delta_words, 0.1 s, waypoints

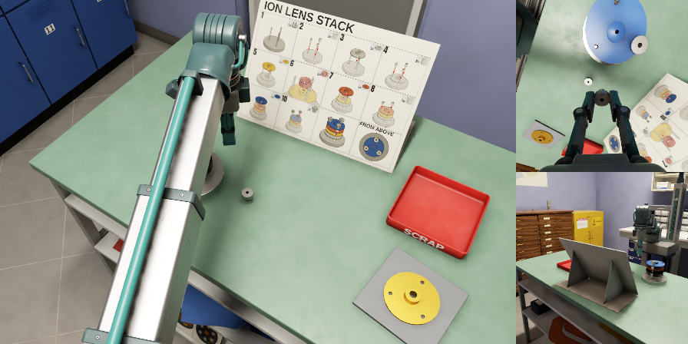R -79 671 636, 0 100 0, -7 0 100, 25. Camera 845, -2 78 62, 100 3 0

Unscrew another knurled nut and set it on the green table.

R right 32 down 44 away 5 cw 31 close 24
